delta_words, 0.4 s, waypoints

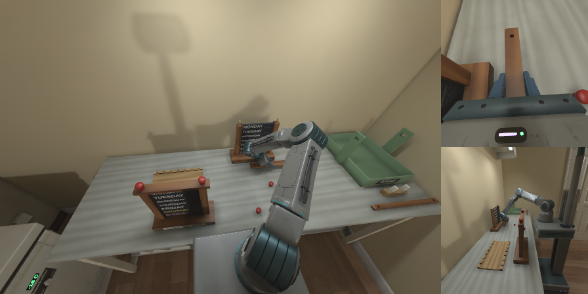R 330 752 605, 74 67 8, 10 1 -100, 35. Base. Camera 799, 0 71 71, 100 0 0

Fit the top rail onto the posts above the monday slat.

R left 1 up 159 away 1 tipnear 2 ccw 3 tipleft 1 close 35 B500500500
